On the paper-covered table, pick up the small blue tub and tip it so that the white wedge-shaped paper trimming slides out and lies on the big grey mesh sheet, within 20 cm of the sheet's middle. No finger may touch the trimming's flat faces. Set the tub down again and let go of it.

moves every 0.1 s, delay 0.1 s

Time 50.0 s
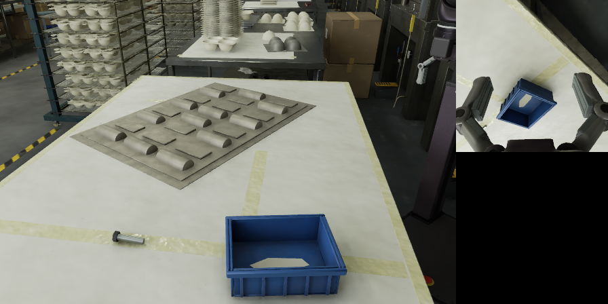C528 R606564436500600500558500418070e625515454

hold
R498500498500497502500
R494500495501493505500
R487499489503487509500
R480497482505479514500
R476495478507473518500
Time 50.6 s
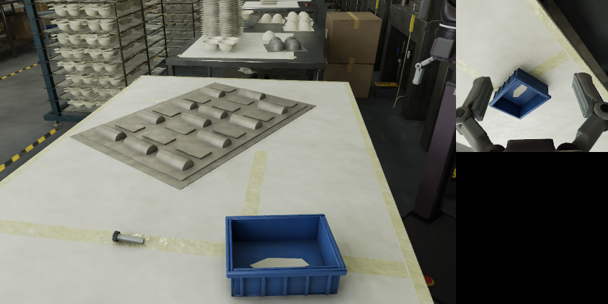C528 R602564432489599502569509428070e625515451

R473492477508471519500
R473490476510471518500
R472489475512471517500
R472487474513471516500
R471486474514472515500
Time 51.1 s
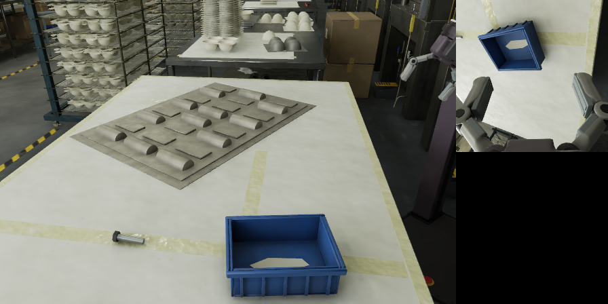C528 R588559419455589504587545479070e626515438

R471485474516472515500
R471485473518473514500
R471485473519474513500
R470485473520474512500
R469486472522475511500
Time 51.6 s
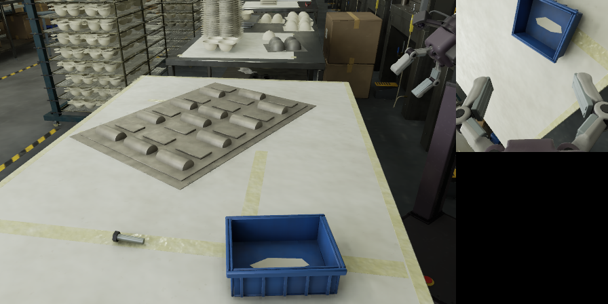C528 R571551404432573502568562539070e621515425

R469487471523476510500
R468488470524477510500
R467488470525478509500
R467490469526479507500
R467492468526480506500
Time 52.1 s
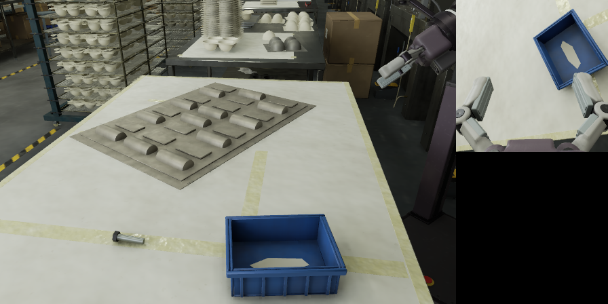C528 R554544388420560499529541586070e610515410

R468494470525482504500
R471496474522484503500
R478498480517488502500
R486499487511492501500
R493499493506496500500
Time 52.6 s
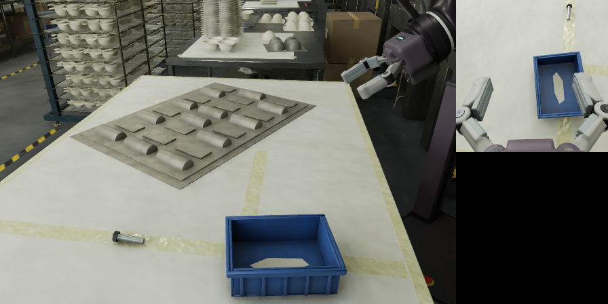C528 R539542374417555499501504600070e596515395

hold
hold
R500500500500500500500
R500501500
R500504500
R500508500e500508500
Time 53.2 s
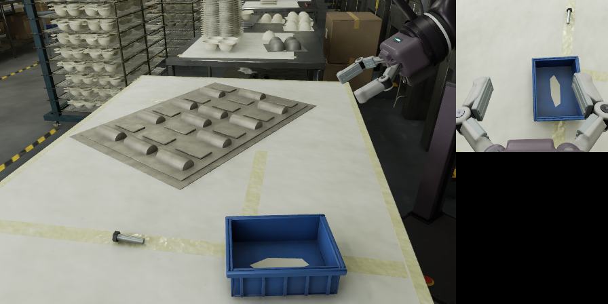C528 R538542373417555499498500600070e594515393

R500512500e500512500
R500516500e500516500
R500519500e500519500
R500522500e499520500
R500526500e499522500
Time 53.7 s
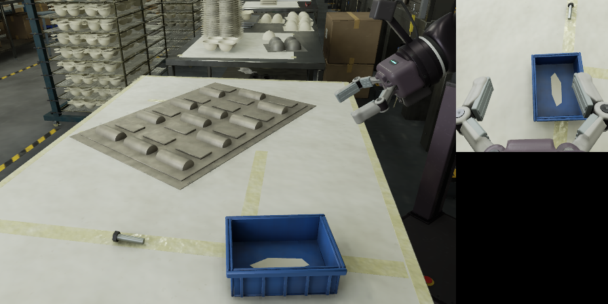C528 R538551373417555499498500600070e594522393

R500528500e498522500
R500527500e499522500
R500526500e499522500
R500525500e500522500
R500526500e500522500
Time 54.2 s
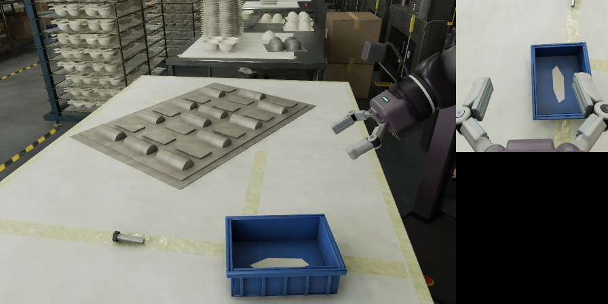C528 R538564372418557499498500600070e594535393

R500525500e500522500
R500525500e500522500
R500525500e500522500
R500525500e500522500
R500526500e500522500
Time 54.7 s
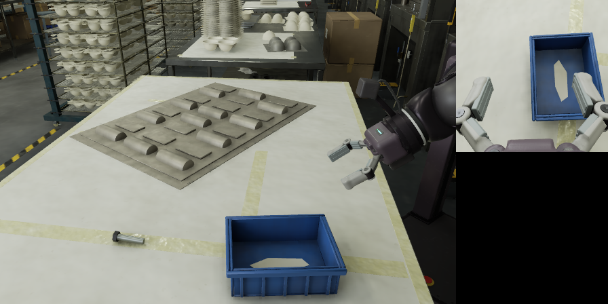C528 R538576373418557499498500600070e594547393

R500526500e500522500
R500526500e500522500
R500525500e500522500
R500525500e500522500
R500525500e500522500
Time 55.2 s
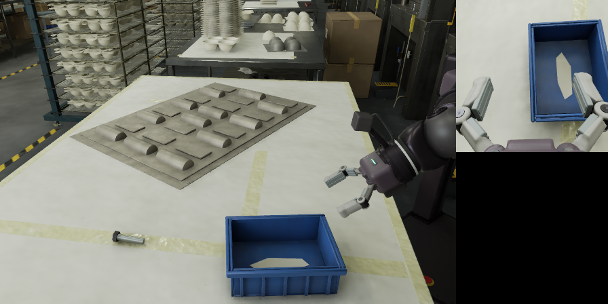C528 R538589373418557499498500600070e594560393

R500525500e500522500
R500525500e500522500
R500524500e500522500
R500526500e500522500
R500525500e500522500
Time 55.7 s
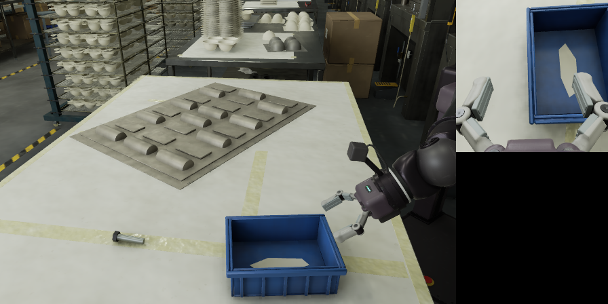C528 R538601372417556499498500600070e594572393

R500525500e500522500
R500525500e500522500
R500525500e500522500
R500524500e500522500
R500521500e501522501
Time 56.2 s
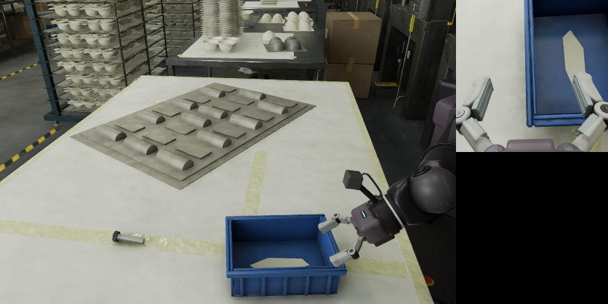C528 R538614372418557499498500600070e594585393

R500516500e502519501
R500511500e501512501
R500506500e500506500
hold
hold
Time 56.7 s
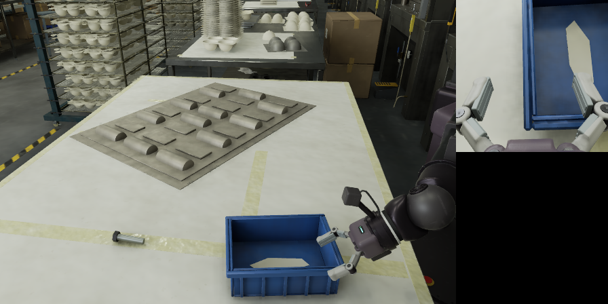C528 R538621372417555499498500600070e594594393

R499499500
R494501500500500499500
R488503499500500498500
R481506497500500496500
R476509497500500494500
R475511498500500492500
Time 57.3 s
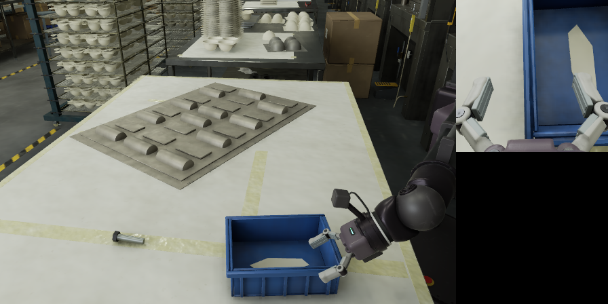C528 R533622372418558499498500600070e589594392

R476512499500500491500
R480511499500499491500
R483510499500499492470
R489507499500500494500
R494505500500500496500
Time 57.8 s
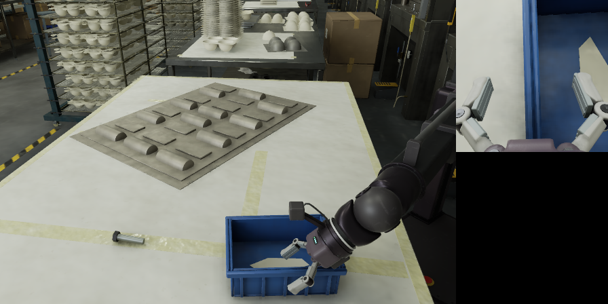C528 R521628371429570498498500600070e573594391

hold
hold
hold
R500500500500500500460
hold
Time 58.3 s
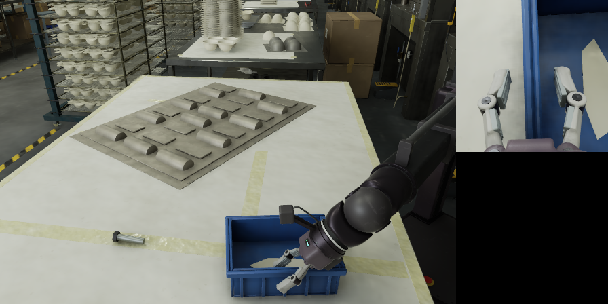C528 R519629371431573498498500600040e570594390

hold
hold
hold
hold
hold
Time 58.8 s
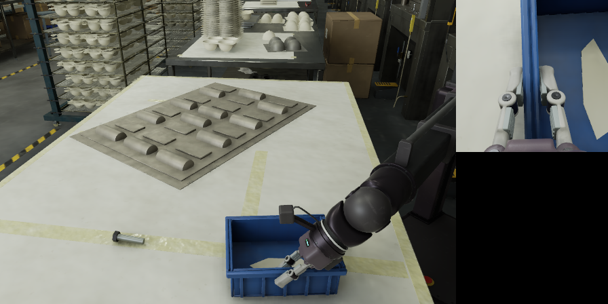C528 R519629371431573498498500600012e570594390

hold
R500498500
R500493500e500493499
R500485500e500485499
R500477500e501480499
R500472500e502478499
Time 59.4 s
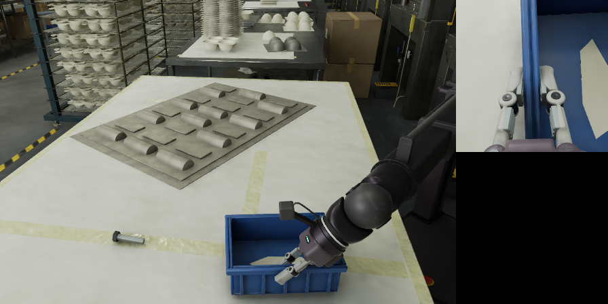C528 R519626371431573498498501600012e570590390

R500471500e502478499
R500473500e501478499
R500474500e500478499
R500474500e500478499
R500474500e501478499
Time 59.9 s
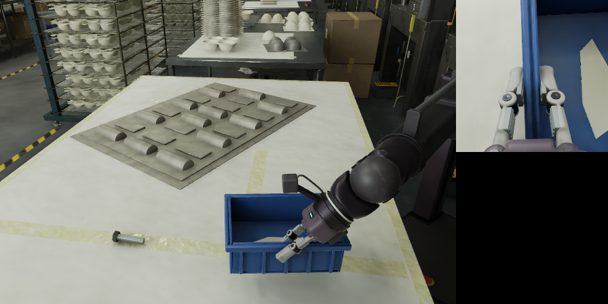C528 R519613371430571498498501600012e571578390

R500475500e500478499
R500479500e498478499
R500487501e498485499
R500496501501500499500
hold
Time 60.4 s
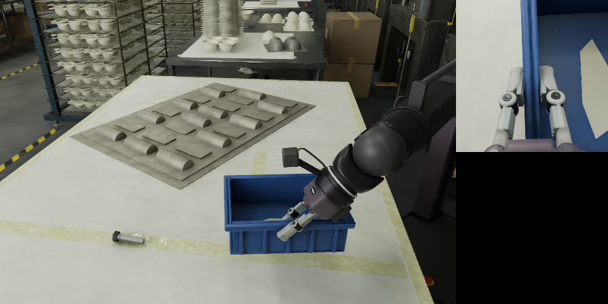C528 R519602371431573498498501600012e570566390

R500500499
hold
hold
R496500505500501500500
R491500511500502500500
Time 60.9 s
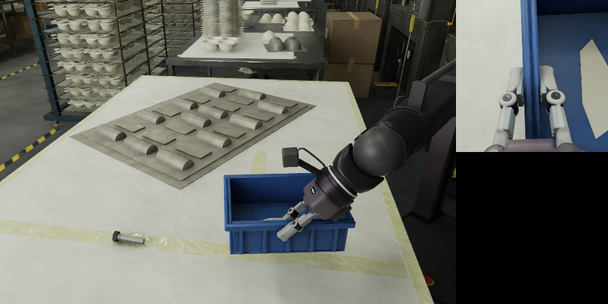C528 R519602371431573499498500600012e570567390

R481499522500504500500
R473499533500505500500
R466500542500506500500
R462500549501507500500
R462499552501508500500
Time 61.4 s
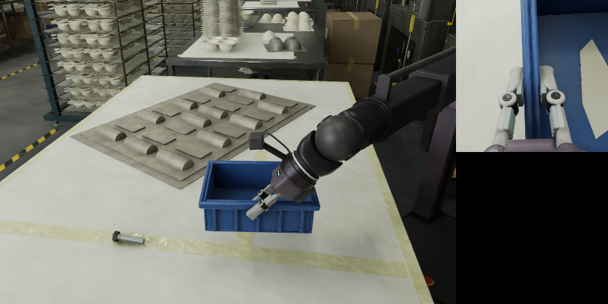C528 R505602388431573504507501600012e560567401

R464499554500508500500
R465499555500508500500
R466499555501508500500
R468499556501509500500
R470499557500509500500
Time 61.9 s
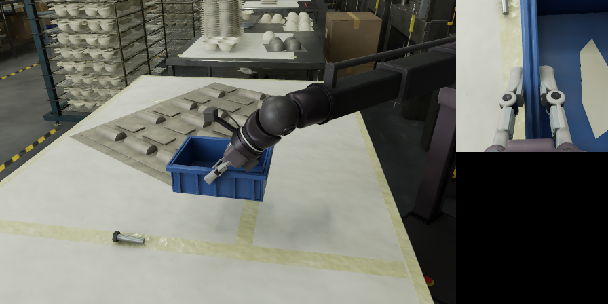C528 R485602418433573515522500598012e541567422

R472499558500508500500
R474500559501508500500
R475500560501508500500
R476499561501508500500
R479499561500508500500
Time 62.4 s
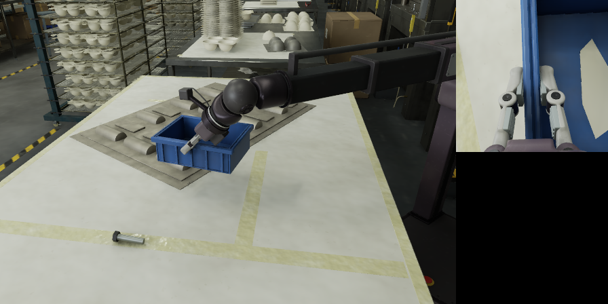C528 R470602451436573525537500593012e526567447

R480499562500508500500
R480497563501508502500
R479493563502509505500
R477487562504509510500
R476481561505510514500
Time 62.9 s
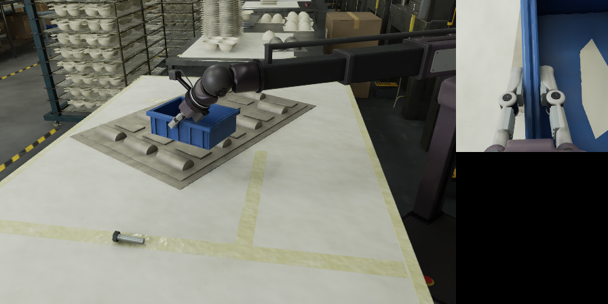C528 R458600486437569536551502586012e514567473

R477476561504511518500
R478471560503512522500
R481468560502513525500
R484468560500514526500
R488471562496515526500
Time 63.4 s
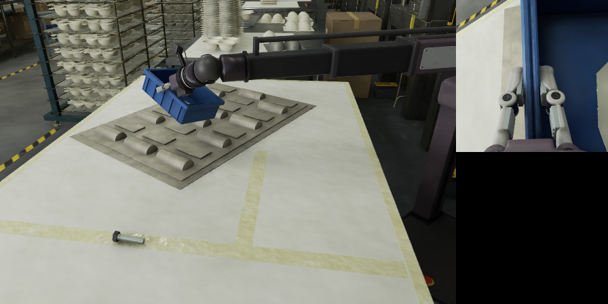C528 R446586520426540554565521573012e508567495

R493476565491515526500
R497481566487515526500
R500485567484515527500
R503490566481514526500
R506496565479514525500
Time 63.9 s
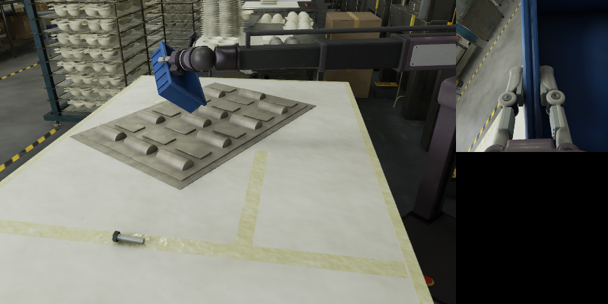C528 R443576556430519569560567544012e503567521

R509501560477514524500
R510504553476513523500
R513506545476512522500
R515507538477512523500
R518506530477512524500
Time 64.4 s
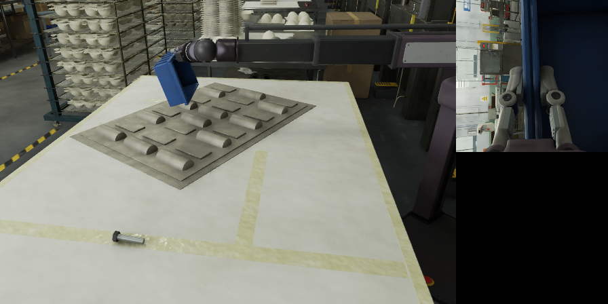C528 R449577586439522576528596495012e504567545

R521505525477512524500
R525504522478512525500
R528503520479512525500
R528502517482510523500
R527499514485509520500
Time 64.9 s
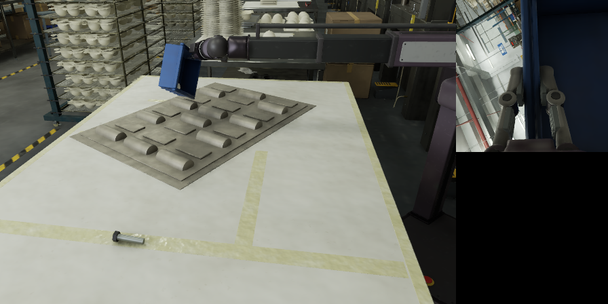C528 R462580599444527579477586455012e513567557

R525498511488508518500
R523497508490507518500
R522495506492506517500
R521493504494505517500
R520490501496505518500
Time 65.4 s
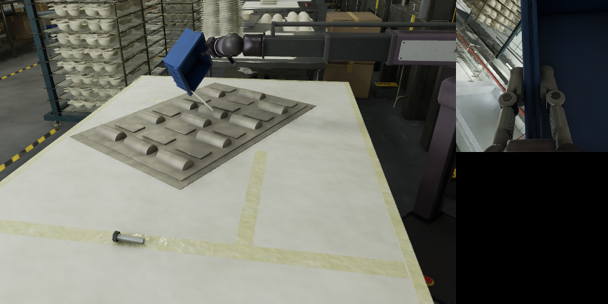C528 R475578604446524581445562444012e526566561

R519486499499504518500
R518479496503502519500
R517474494506500519500
R512477494506500514500
R506485496504500508500
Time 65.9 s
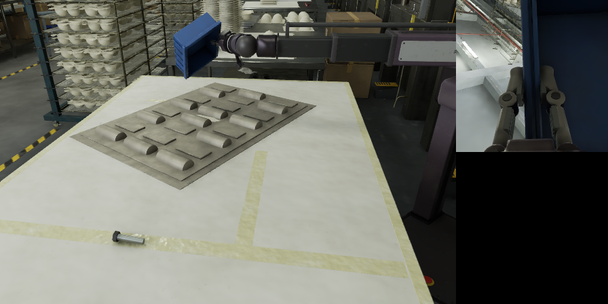C528 R485568603444503583425541448012e537567559

R502493499502500504500
hold
hold
hold
R500508500498500496500
R500518499495500490500
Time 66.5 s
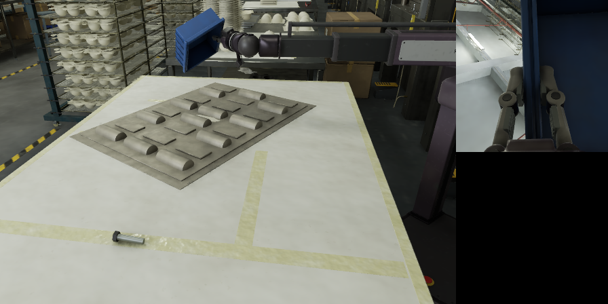C528 R486566602444499583423539449012e539566558

R501526497494499481500
R501529494496497473500
R498523487504493469500
R494515478512489468500
R488508468517487469500
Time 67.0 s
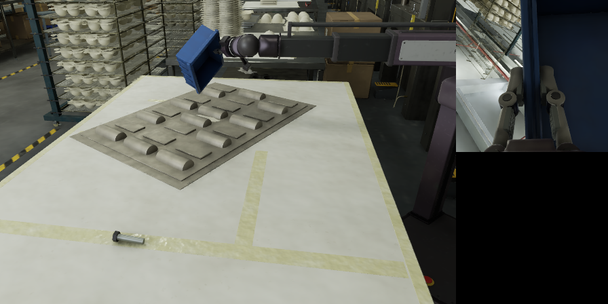C528 R486578599445523580447564445012e538566556

R484502459520485470500
R481498450523483472500
R480495445525482474500
R480494443526483475500
R482493441527484476500
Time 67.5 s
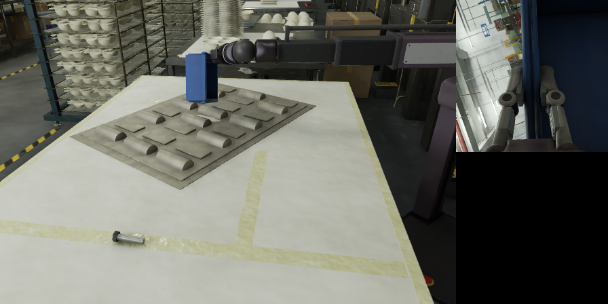C528 R477579575437525573506596472012e534567538

R484492440528484477500
R485492439529484478500
R487494438529484478500
R489497436528485477500
R493503435527485475500
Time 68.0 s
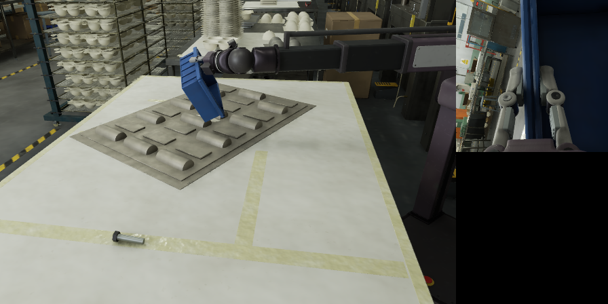C528 R469575542425518564547583531012e530567513

R496510436525484474500
R499517436521483473500
R502522437517484472500
R508527439512484472500
R513532441506485472500
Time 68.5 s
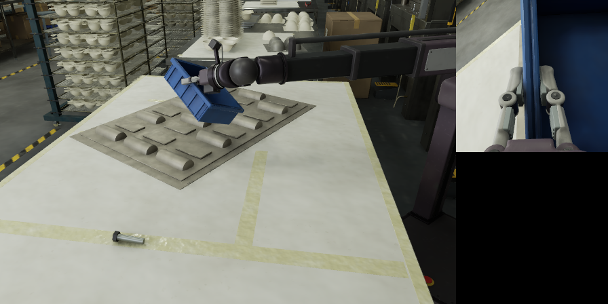C528 R467582506419531551559532574012e531567487

R518532441502486473500
R520530441500486476500
R522526440498487479500
R523522439498489483500
R522514437498490488500
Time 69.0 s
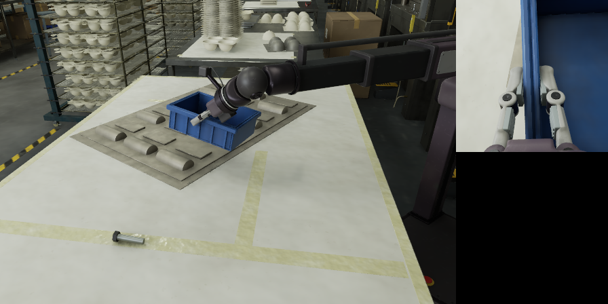C528 R477598473430564532544503590012e535566466

R520508436499491493500
R518503436499492497500
R518501436500492499500
R519501436500492500500
R521500437500492500500
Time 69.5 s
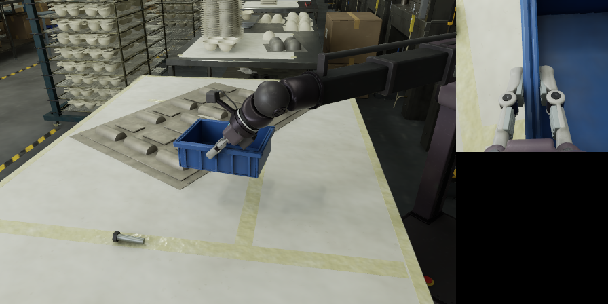C528 R488602437434573520529500596012e542566440

R523500437500491500500
R525499438500491500500
R528499439500492500500
R530500440500492500500
R530500442500492500500
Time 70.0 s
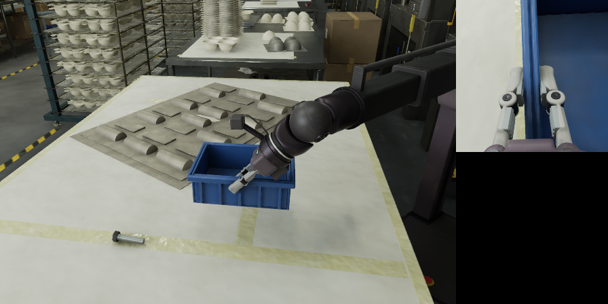C528 R501602402431572509513500599012e555567414

R530500445500492500500
R528500453500493500500
R523500463500495500500
R515500476500496500500
R509500486
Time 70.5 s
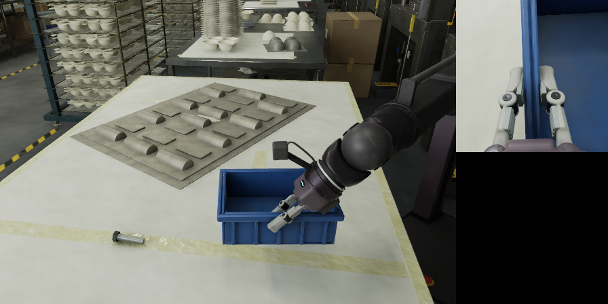C528 R517602375431572500500500600012e568567393

R504500494
hold
R500500501500500499500
hold
hold
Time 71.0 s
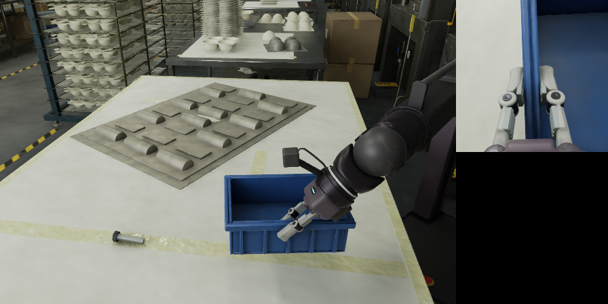C528 R519602371431573499498500600012e570566390

hold
R500504500e500505500
R500511500e500512500
R500518500e500518500
R500524500e498521500
R500527500e498522500
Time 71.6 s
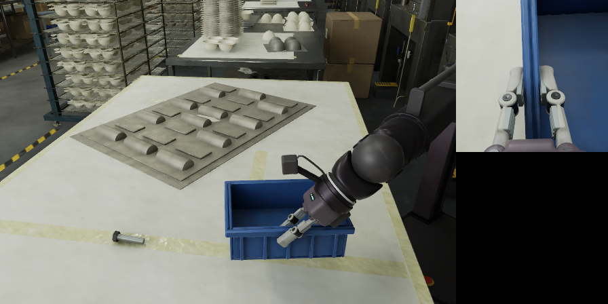C528 R519606371432573499498500600012e570571390

R500526500e498522500
R500526500e499522500
R500525500e499522500
R500525500e500522500
R500525501e500522500
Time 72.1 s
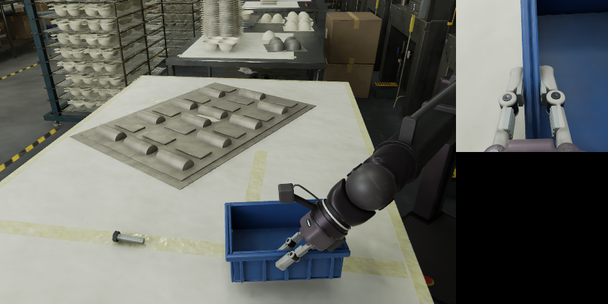C528 R519620371433574499498500600012e569583390

R500522501e501522500
R500516500e503519500
R501508499e502510500
hold
R500499500499500500500
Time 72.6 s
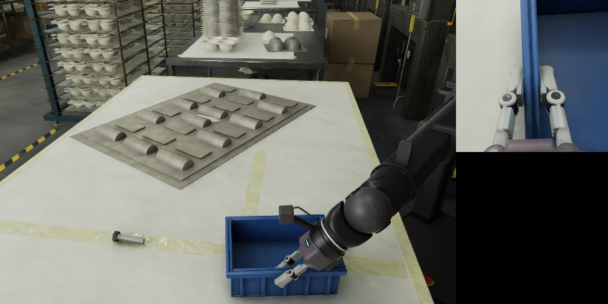C528 R519629371431573499498499600012e570593390

hold
hold
R500500500499500500528
hold
hold
